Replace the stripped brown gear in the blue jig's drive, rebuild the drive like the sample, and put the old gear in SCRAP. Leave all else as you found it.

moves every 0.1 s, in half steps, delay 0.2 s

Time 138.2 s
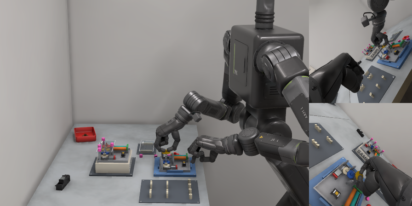C516 R513678706493600501402494481000t517536606i519555608m506545563r490543557l478542551e583654772 L536666655445582517570556456000t521456580i517452625m506456574r490460566l478461559e622627571

R497506501
R497506501
R497508501
R497500501t501506497i501494497
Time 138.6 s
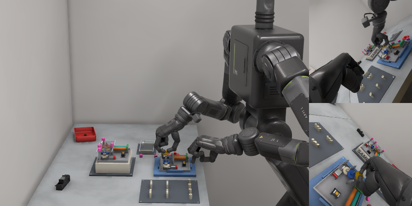C516 R513679706493600501402494481000t517536606i519555608m506545563r490543556l478542551e583654772 L536666655445582517570556456000t521456580i517452625m506456574r490460566l478461559e622627572

hold
hold
R499498502
hold
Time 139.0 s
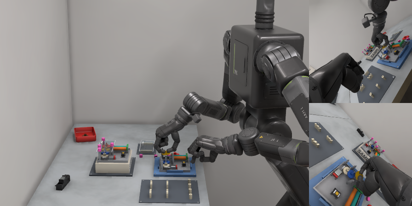C516 R513679706494600501402494481000t518536606i519555608m506545563r490543556l478541551e583654772 L536666655445582517570556456000t521456580i517452625m506456574r490460566l478461559e622627572

hold
R497496501
R497492501
R497492501
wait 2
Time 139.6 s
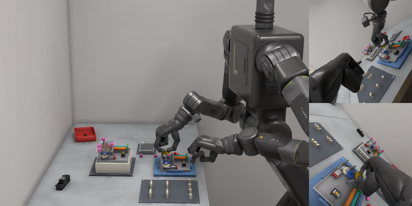C516 R513678706493600501402494481000t518536606i519555608m506545563r490543556l478541551e583654772 L536666655445582517570556456000t521456580i517452625m506456574r490460566l478461559e622627572

hold
R500500500
R500502500
R500504500
R499506502
R499506502
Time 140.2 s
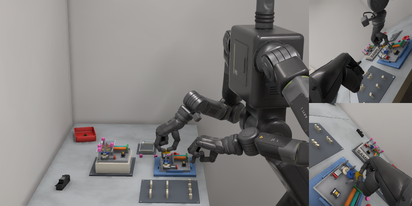C516 R513678706493600501402494481000t518536606i519555608m506545563r490543556l478542551e583654772 L536666655445582517570556456000t521456580i517452625m506456574r490460566l478461559e622627572

R497506501
R497508501t501504498i501495497
R497512501t501503499i500496498r500500501
R499512502m500500501l501500501
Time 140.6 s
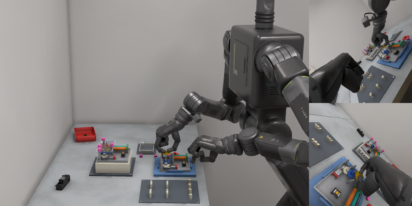C516 R513679706493600501402494481000t518536606i519555608m506545563r490543556l478542551e584654772 L536666655445582517570556456000t521456580i517452625m506456574r490460566l478461559e622627572

R499512502m500500502r500499502
R499512502l501499502
R497512501
R497512501
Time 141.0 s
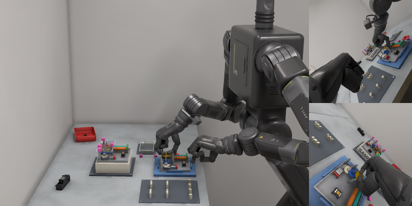C516 R513681706494600501402494481000t518536607i519555608m506544564r490543557l478541552e585654773 L536666655445582517570556456000t521456580i517452625m506456574r490460566l478461559e622627572

R497510501t500502499i500498499l500501500
R500508500t499500500i500499500l500501499
Rt500499500i500501500
Rt500498500i500502500
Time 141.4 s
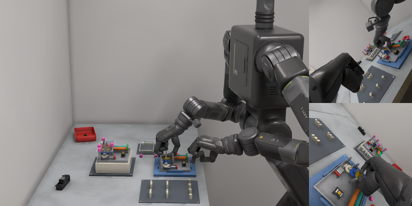C516 R513683706494600501402494481000t518536607i519555608m506545565r490542558l479541553e585654773 L536666655445582517570556456000t521456580i517452625m506456574r490460566l478461559e622627572

R497500501t501497500i500503499
Rt500497500i499503500
Rt500497500i499506500m500499503r500500502l501498502
Rt499499500m500500502r500499505l500498503
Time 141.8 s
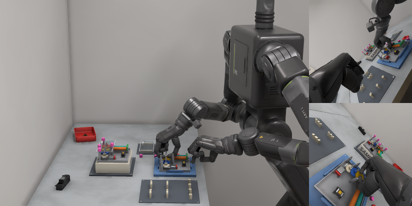C516 R513684706493600501402494481002t518534607i519557608m506545565r490542558l478541552e586654773 L536666655445582517570556456000t521456580i517452625m506456574r490460566l478461559e622627571

R497494501m500498505r500500504l500499502
R499484502m500500506r500500503l500500502
R499472502r500500502
R499464502m500500502r500500502l500500502
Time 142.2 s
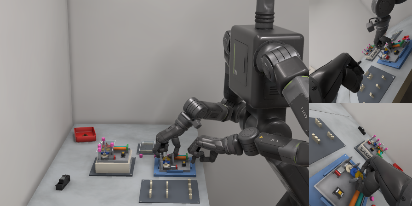C516 R513684706493600501402494481007t518532607i518562608m506544568r490541562l478540555e585654773 L536666655445582517570556456000t521456580i517452625m506456574r490460566l478461559e622627572

R503464515m500500502r500500502
R508468536498502499500l500500502
R518480564498504499500
R524492583498506499500r500499501l501500502e542456583
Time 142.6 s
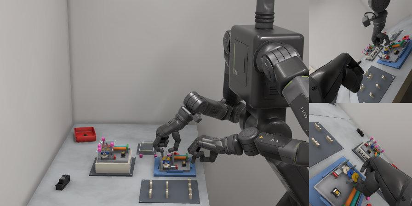C516 R513678707493600501402494481006t517532607i518563608m506543573r490541564l478540557e584654773 L536666655445582517570556456000t521456580i517452625m506456574r490460566l478461559e622627572

R529508595500508500500e553440596
R528522596500508500500r500499501e559430594
R524540583497508501500l500499501
R518552564497506501500
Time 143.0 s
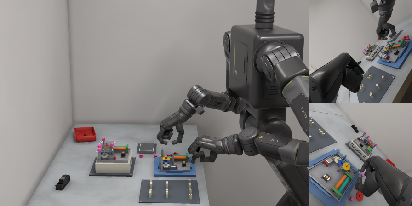C516 R518675721494600500401494484007t517532607i518563608m506543574r490541566l478540559e592646787 L536666655445582517570556456000t521456580i517452625m506456574r490460566l478461559e623626572

R513552541500506500500
R504544522500506500500
R499528506
R499512502
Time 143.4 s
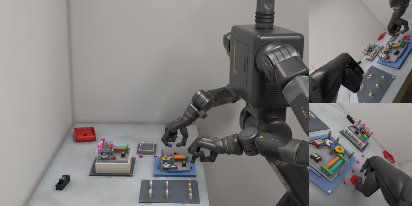C516 R522683734493600499401493489007t517532607i518563608m506543574r490540566l478539560e602636798 L536666655445582517570556456000t521456580i517452625m506456574r490460566l478461559e622627572

hold
hold
hold
hold
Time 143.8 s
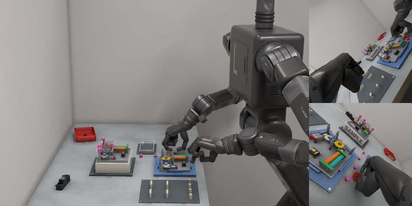C516 R523688736493600499401493491007t517532607i518563608m506543574r490540566l478539560e603636797 L536666655445582517570556456000t521456580i517452625m506456574r490460566l478461559e622627572

hold
R496498498
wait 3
R500510500
R502520501
R502520501
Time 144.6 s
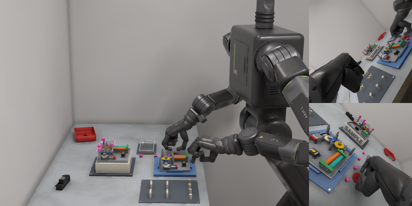C516 R523688736493600499401493491007t517532607i518563608m506543574r490540566l478539560e603636797 L536666655445582517570556456000t521456580i517452625m506456574r490460566l478461559e622627572

R500514500t500503500i500496500
R497508501t500505500i501494500
hold
Ri501494500
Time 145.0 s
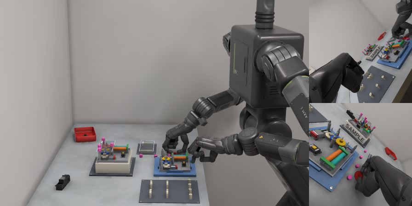C516 R523691736493600499401493491006t517532607i518562608m506543574r490540566l478539560e604636796 L536666655445582517570556456000t521456580i517452625m506456574r490460566l478461559e622627572

R498500499t500497500i500498499
Rt501500498i501496497m500500499r500500499l501501499
Rt501504497i501495496m500500497r500500497l501501497
R497496501t501506497i501495497
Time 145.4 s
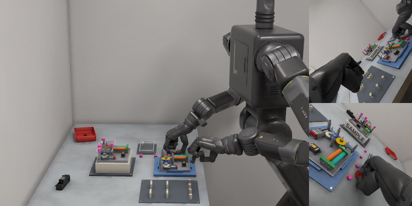C516 R523692736493600499401493491000t517535607i519557609m506543574r490540566l478539560e604636796 L536666655445582517570556456000t521456580i517452625m506456574r490460566l478461559e622627572

R497490501t501507497i501494497m500500497r500500497l501500497
R498484499m500500497r500500497l501500498
R498478499m500500497l501500498
R498472499m500500497r500500497l500500498
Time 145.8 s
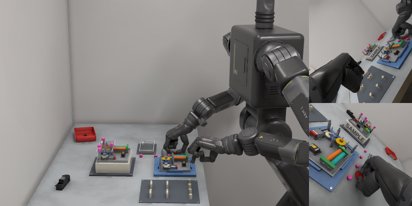C516 R523691736493600499401493491000t518535605i519556607m506543571r490540563l479540557e604636796 L536666655445582517570556456000t521456580i517452625m506456574r490460566l478461559e622627572

R499470502m500500497l500500498
R498478499
Rt500506497m500500497r500501497l500501498
R498498499
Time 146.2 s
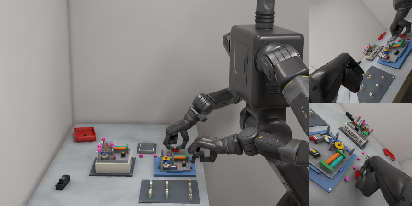C516 R523686736493600499401493491000t518535605i519556607m507543567r490540560l479540554e604635798 L536666655445582517570556456000t521456580i517452625m506456574r490460566l478461559e622627572

hold
Ri501493497m500501498r500501499l500501499
hold
R498496499
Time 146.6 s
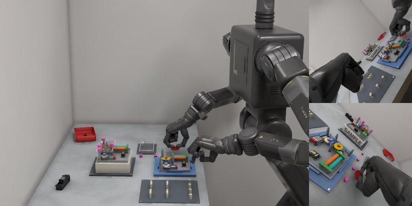C516 R523685736493600499401493491000t518535605i519556607m507543564r490541557l478541552e603635798 L536666655445582517570556456000t521456580i517452625m506456574r490460566l478461559e622627572

R496480495r500501499e489500503
R492462485503500499500e480510496
R481448458e463540467
R471446430503500499500e446568431
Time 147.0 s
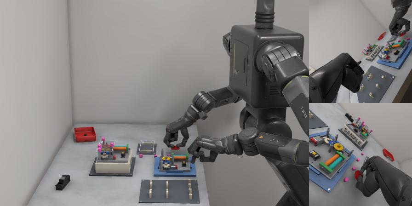C516 R523684736493600499401493491000t518535606i519556608m507544563r490542557l478541551e603635798 L536666655445582517570556456000t521456580i517452625m506456574r490460566l478461559e622627572

R463460408504500500500e434582402
R460480404
R465502420
R477516445502500501500
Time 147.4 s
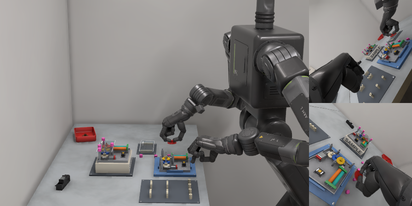C516 R518675724493600501401493491000t517535606i519556608m507544563r490542556l478541551e593647787 L536666655445582517570556456000t521456580i517452625m506456574r490460566l478461559e622627571

R489520474
R495514493500500500500
hold
R499502502
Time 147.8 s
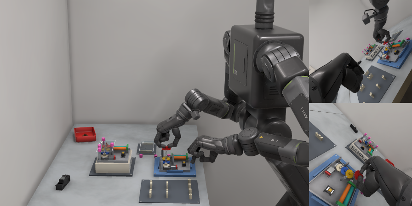C516 R513676712493600503401493491000t517535606i519556608m507544563r490542556l478541551e587654773 L536666655445582517570556456000t521456580i517452625m506456574r490460566l478461559e622627572

hold
hold
hold
R497500501
R497502501
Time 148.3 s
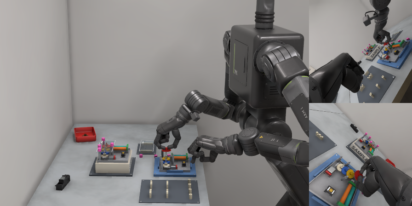C516 R513677712493600503401493491000t517535606i519556608m507544563r490542556l478541551e587654773 L536666655445582517570556456000t521456580i517452625m506456574r490460566l478461559e622627572

R497504501
R497506501
R499506502
R499506502
R499506502
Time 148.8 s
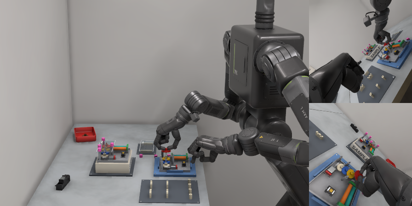C516 R513678712493600503401493491000t517535606i519556608m507544563r490542556l478541551e587654773 L536666655445582517570556456000t521456580i517452625m506456574r490460566l478461559e622627572

R497510501
R498512499
R498512499
R498512499
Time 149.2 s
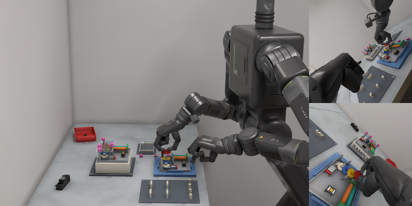C516 R513680712493600503401493491000t517535606i519556608m507544563r490542556l478541551e587654774 L536666655445582517570556456000t521456580i517452625m506456574r490460566l478461559e622627572

R499512502t501505498i501495497r500501500
R499508502t500502499i500498499
R497504501t500499500i500501500r500499500
Rr500499500
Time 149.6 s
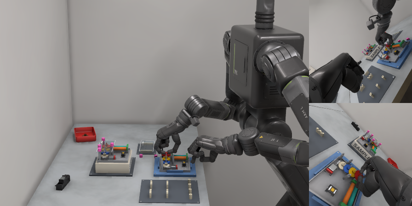C516 R513683712493600503401493491000t517535606i519556608m507544563r490542556l478541551e588653774 L536666655445582517570556456000t521456580i517452625m506456574r490460566l478461559e622627572

Rt500498500i500502500
Rt500497500i500502500
Rt500496500i500503500
Rt500498500i499504500m500499502r500500502l500499501
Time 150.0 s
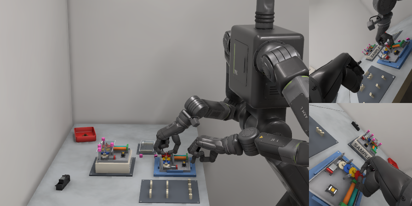C516 R513683712493600503401493491003t517533606i519558608m507544563r490542556l478541551e589653774 L536666655445582517570556456000t521456580i517452625m506456574r490460566l478461559e622627572

Rt500500501m500499506r500500504
R497492501m500500507r500499503l501498505
R499484502m500500506r500499506l501499504
R497474501m500500506
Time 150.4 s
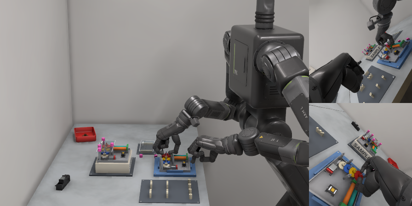C516 R513683712493600503401493491007t517531606i518562608m507543567r491542559l478540552e588653774 L536666655445582517570556456000t521456580i517452625m506456574r490460566l478461559e622627572

R494470506i500499499r499499505l500500504
R484472526500502500500t501503498i501496498m500500502
R475480552497506501500t500501500i500499500m500500501e488484539
R461488579497510501500t500503499i500498499e492474559
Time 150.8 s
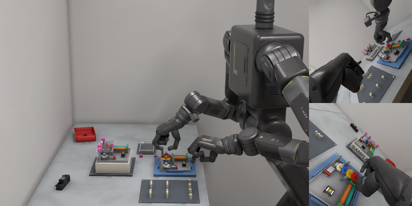C516 R513678713493600503401493491006t517531607i518562608m507543573r490540565l479539558e587654773 L536666655445582517570556456000t521456580i517452625m506456574r490460566l478461559e622627572

R452494595497510501500t500505498i500496498m500500497r500501498l501500498
R449500600497512501500t500500501i500501500m500500501r500501500l500500501
R449506602496512503500t500499501i500501501
R449510602496512503500
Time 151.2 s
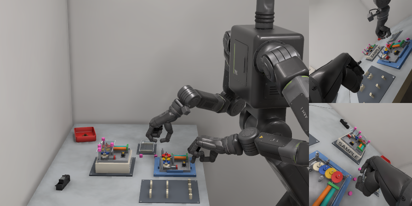C516 R505676728492600502400492497000t518536605i519558606m507543572r490540565l479539558e585649783 L536666655445582517570556456000t521456580i517452625m506456574r490460566l478461559e622627571

R449516600496512503500i500501501r500500501
R452524595496514503500l501500500
R460532581498512504500e504478527
R470534557499510502500
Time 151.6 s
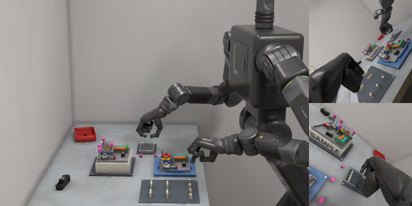C516 R495678748491600499401491506003t518534606i518561608m507543575r490541566l478539560e586642794 L536666655445582517570556456000t521456580i517452625m506456574r490460566l478461559e622627572

R484532530499508502500
R493520512
hold
hold
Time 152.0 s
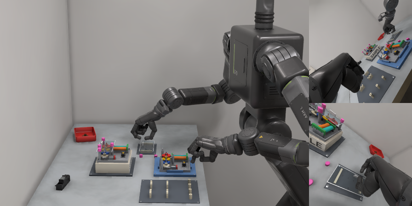C516 R490685758489599499401490512004t518533606i518561608m507543575r490541566l479539560e587639797 L536666655445582517570556456000t521456580i517452625m506456574r490460566l478461559e622627571

R498500499
R496510498
R496520500501502498500
R497522501
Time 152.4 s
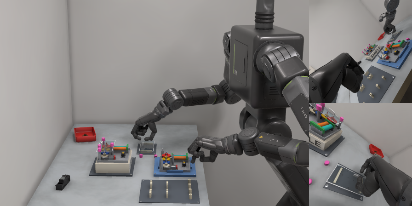C516 R490685759489599499401489513004t518533606i518561608m507543575r490541566l479539560e587640797 L536666655445582517570556456000t521456580i517452625m506456574r490460566l478461559e622627571

R497516501t500503500i500497500
R498510499t500505500i500495500
Ri500495500
Ri501495500
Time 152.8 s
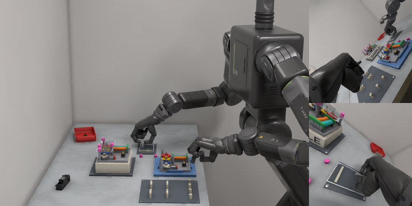C516 R490689759490599499401490514002t518535606i518560608m507543575r490541566l479539560e587641795 L536666655445582517570556456000t521456580i517452625m506456574r490460566l478461559e622627571

Ri501495500
Rt500501500i501495499
Rt500501498i500496497m500500499r500500499l500500499
R500496500t502510493i502489492m500500497r500500497l500500497
